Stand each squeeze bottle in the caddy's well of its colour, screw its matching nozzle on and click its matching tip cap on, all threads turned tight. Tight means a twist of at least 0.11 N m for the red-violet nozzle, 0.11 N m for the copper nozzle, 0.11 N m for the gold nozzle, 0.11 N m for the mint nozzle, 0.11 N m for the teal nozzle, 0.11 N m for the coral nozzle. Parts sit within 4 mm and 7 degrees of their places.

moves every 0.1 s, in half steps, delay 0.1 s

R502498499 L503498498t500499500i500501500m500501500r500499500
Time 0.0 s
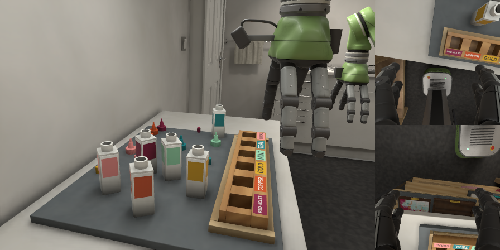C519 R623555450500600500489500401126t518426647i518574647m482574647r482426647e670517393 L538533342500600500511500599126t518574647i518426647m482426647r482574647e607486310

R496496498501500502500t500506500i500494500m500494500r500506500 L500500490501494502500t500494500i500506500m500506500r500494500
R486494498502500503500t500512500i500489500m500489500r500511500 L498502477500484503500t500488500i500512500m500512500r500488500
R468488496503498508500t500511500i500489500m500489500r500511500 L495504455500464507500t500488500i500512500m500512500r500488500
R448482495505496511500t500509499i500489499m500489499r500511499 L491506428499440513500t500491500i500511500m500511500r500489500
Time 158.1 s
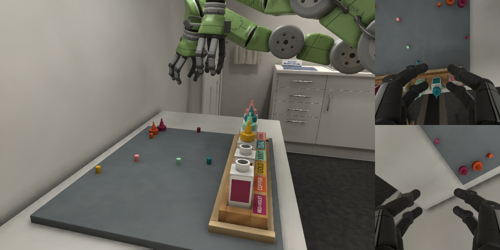C519 R495539502486594530418506443058t518463646i518537646m482537647r482463647e575504458 L515523448496600500536502593033t518524647i518476647m482476646r482524647e567481391

R408552454511554515500 L424470401501450507500
R430556472508542514500 L433474393503450506500
R459548492505526512500 L440478386504448507500
R486534505 L449482384504448507500
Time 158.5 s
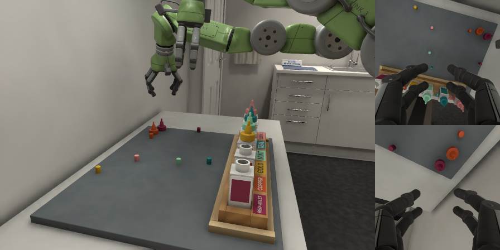C519 R476551494491591541403501477058t518463646i518537646m482537647r482463647e558501452 L497517425490600500494499600033t518524647i518476647m482476646r482524647e560481379

R500516506501502504500 L455486381504450507500
L459490377503450506500
L462492374505450506500
L462496374505450506500
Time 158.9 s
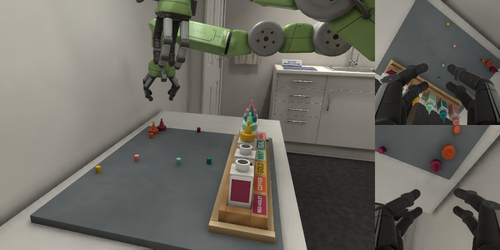C519 R476553495490591541402499479058t518463646i518537646m482537647r482463647e558502452 L488515403486599499463496593033t518524647i518476647m482476646r482524647e559483369

L466500373505450506500
L469500373505450506500
L472500373508450506500
L475502373508448506500
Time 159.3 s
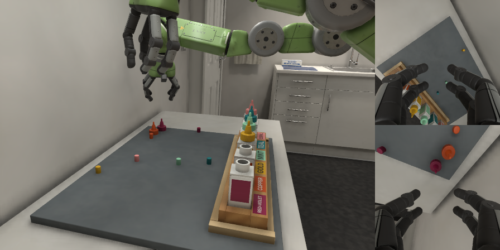C519 R476553495490591541402499478058t518463646i518537646m482537647r482463647e558502452 L480515373482598499429487570033t518524647i518476647m482476646r482524647e558489354

L476506372508450506500
L478508373507452507500
L479510372507456507500
L482516378507460504500
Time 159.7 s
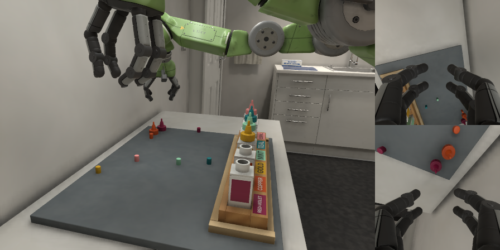C519 R476553495490591541402499478058t518463646i518537646m482537647r482463647e558502452 L474517346478597498410480540033t518524647i518476647m482476646r482524647e556494343

L484518392507468504500
L488520410504474504500
L493520443503484503500
L498518472501490501500
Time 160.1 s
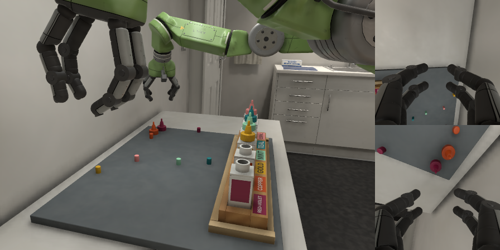C519 R476553495490591541402499478058t518463646i518537646m482537647r482463647e558502452 L471521327476597499405477521033t518524647i518476647m482476646r482524647e554498335

R504500502 L502510490
hold
L504498502499500501500
hold
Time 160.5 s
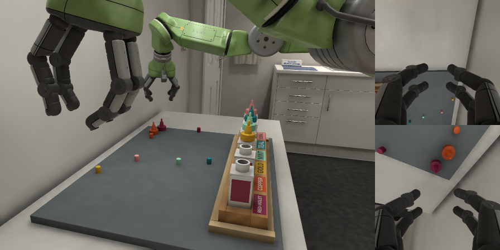C519 R476553495490591541402499478058t518463646i518537646m482537647r482463647e558502452 L471523326476597498405477519033t518524647i518476647m482476646r482524647e553500334

hold
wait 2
R504498502 L503498503
R507498502 L503498506
R507498502
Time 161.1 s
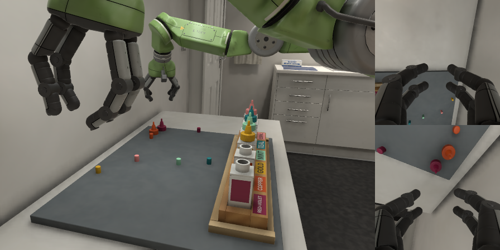C519 R476553495490591541402499478058t518463646i518537646m482537647r482463647e558502452 L471523326475597498405476519033t518524647i518476647m482476646r482524647e554500334

L504498502
hold
hold
R503502500 L503504500
R503516500e496506501 L503516500e494518500
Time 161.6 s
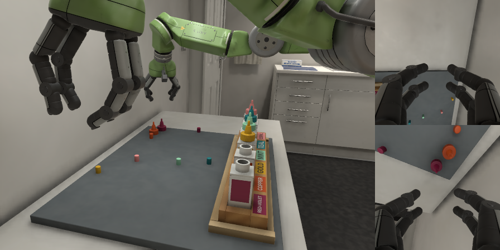C519 R476553495490591541402499478058t518463646i518537646m482537647r482463647e558503452 L471523326475597498405476519033t518524647i518476647m482476646r482524647e554500334

R504532502e496524501 L503532500e494536500
R506548500e497540500 L503546500e496548501
R503552500e497546500 L501554501e497552500
R503550500e496544501 L501550501e497550500
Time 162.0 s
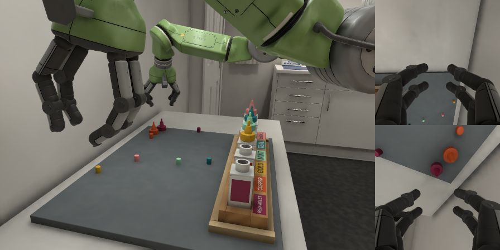C519 R476560495490591541402499478058t518463646i518537646m482537647r482463647e558508452 L471529326475597498405476519033t518524647i518476647m482476646r482524647e554506334

R503544500e496542501 L503544500e497546500
R504534499e496538501 L506532500e496538501
R504518499e496526501 L506518500e494524500
L503504500
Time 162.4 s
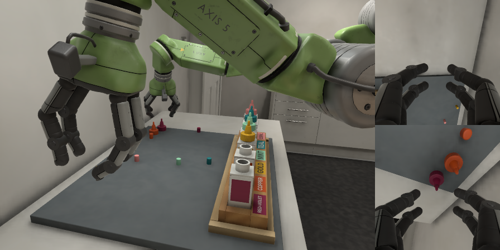C519 R476570495490591541402499478058t518463646i518537646m482537647r482463647e558517452 L471539326476597498405476519033t518524647i518476647m482476646r482524647e554516334

R504498502
hold
hold
R503504500m500499500r500501500
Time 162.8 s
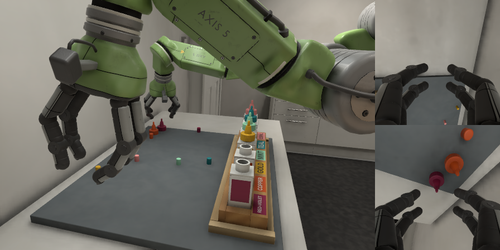C519 R476570495490591541402499478058t518463646i518537646m482537647r482463647e558519452 L471540326475597498405476519033t518524647i518476647m482476646r482524647e554517334

R503518503t500506500i500494500m500494500r500506500
R503536506t500512500i500488500m500488500r500512500
R503546509t500512500i500488500m500488500r500512500
R503546509t500511500i500488500m500488500r500512500
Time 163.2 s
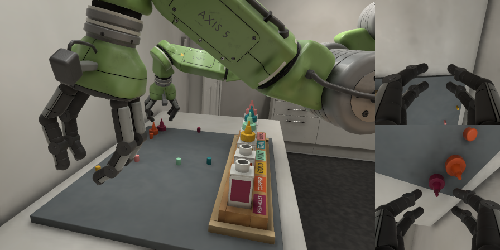C519 R476574496490591541402499478048t518468647i518532646m482532647r482468647e558520453 L471540326475597498405476519033t518524647i518476647m482476646r482524647e554517334

R503530506t500503499i500496499m500495499r500505499
R504516502500500500500t500506498i500491498m500490497r500510497
Rt500509497i500487496m500487496r500513496
hold
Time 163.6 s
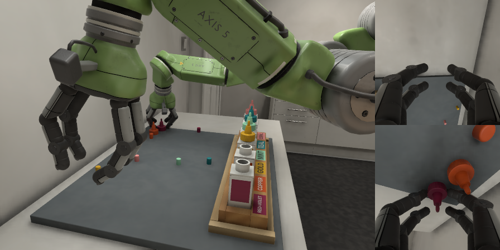C519 R476582497491591541402500478030t518477646i518523646m482519645r482481645e557522453 L471540326475597498405476519033t518524647i518476647m482476646r482524647e554517334

Rt500509498i500488497
Rt500509498i500487497
R504496502
R504484502
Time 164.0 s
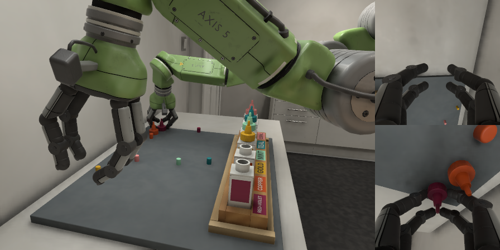C519 R476582497491591541402500478028t518478646i518522646m482510643r482490643e557522453 L471540326475597498405476519033t518524647i518476647m482476646r482524647e554517334

R504468499
R507444490500498500500i500488496m500501500r500499500
R514430476499494496500t500507498i500489497r500498501
R523426446497484491500i500490497m500502501
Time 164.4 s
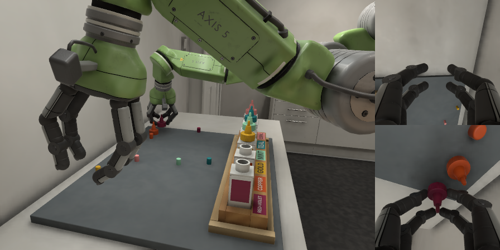C519 R476574496490591541403500477028t518478646i518522646m482510643r482490643e558520452 L471540326475597498405476519033t518524647i518476647m482476646r482524647e554517334

R533430412495472488500m500502501r500498501
R541442388493460484500i500491497
R544448383492450480500t500506498
R545458378489440477500
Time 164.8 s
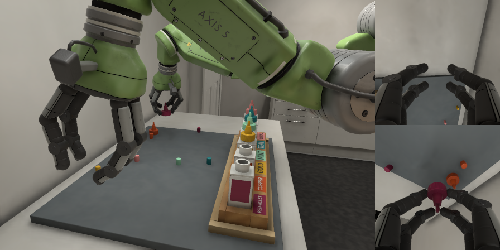C519 R482561480489592537408505460028t518478646i518522646m482512644r482488644e563521446 L471540326476597498405476519033t518524647i518476647m482476646r482524647e554517334

R545464378488436478500
R545468376489434480500t500508498i500489497m500499500r500501500
R547470374489432480500m500498499r500501499
R547474374489430483500r500502499
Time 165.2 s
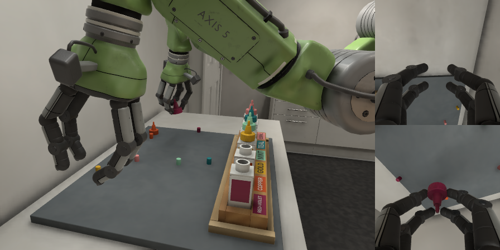C519 R492553451489596524441513420028t518478646i518522646m482512644r482488644e573517435 L471540326476597498405476519033t518524647i518476647m482476646r482524647e553517334

R547476374488430487500m500499500r500501500
R547478374489430488500t500507498i500490497m500501500r500499500
R547480374488430490500t500506498i500491497m500502501r500498501
R548482373488430492500i500492498m500503501r500497501
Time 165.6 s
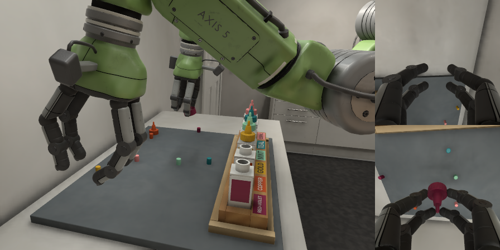C519 R500548428488598513482511402028t518478646i518522646m482511643r482489643e579515429 L471540326476597498405476519033t518524647i518476647m482476646r482524647e553517334

R548484373489430494500
R548486373489428497500
R548488376489430500500i500490497m500500499r500501500e515510464 Le497498500
R547490377490432504500t500507498m500499499
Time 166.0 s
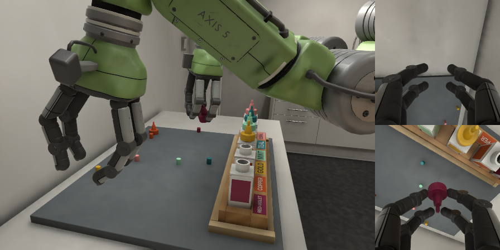C519 R509545401489599500532504405029t518478646i518523646m482513644r482486644e585512422 L471540326475597498405476519033t518524647i518476647m482476646r482524647e553517334

R547494374488432505500i500489497m500498499r500502499
R545498376490440507500t500508498r500502499
R545504381491450505500
R539512401493462504500
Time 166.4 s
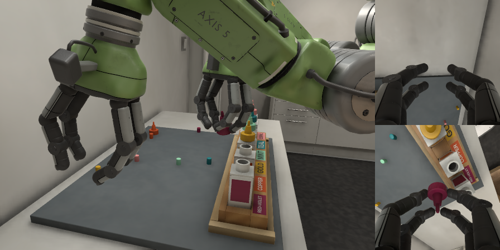C519 R518544374488599488572500431028t518478646i518523646m482512643r482488643e588515414 L471540326475597498405476519033t518524647i518476647m482476646r482524647e554517334

R531518422496474504500t500507498r500499500e508512473
R519524455497486503500t500506498i500491497m500502501r500498501e509510486
R509524483t500505498i500492498r500497501e504516496 Le497498500
R504516499497498500500m500503501r500497501e503514503
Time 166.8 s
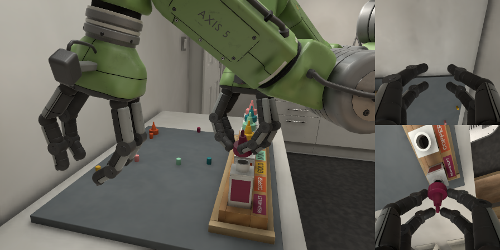C519 R524548357489598483585501447028t518478647i518523646m482512643r482488644e590518408 L471540326475597498405476519033t518524647i518476647m482476646r482524647e554517334

Re500506503
Rt500507498i500489497m500499500r500502500
R501500501t500509497i500487496m500496498r500504498
Rm500495498r500505498
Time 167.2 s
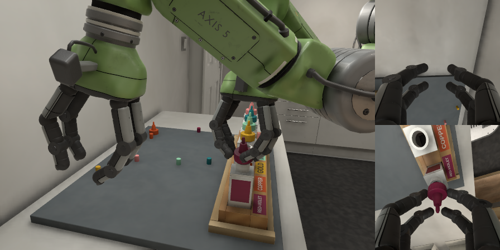C519 R524550357489598482585500448028t518478646i518522646m482513644r482486644e590519408 L471540326475597498405476519033t518524647i518476647m482476646r482524647e554517334

Rt500511497i500486496m500495499r500505499
R501500504r500503500
R501502504t500510497m500499500r500501500
R501504504t500508498i500488497m500502501r500498501
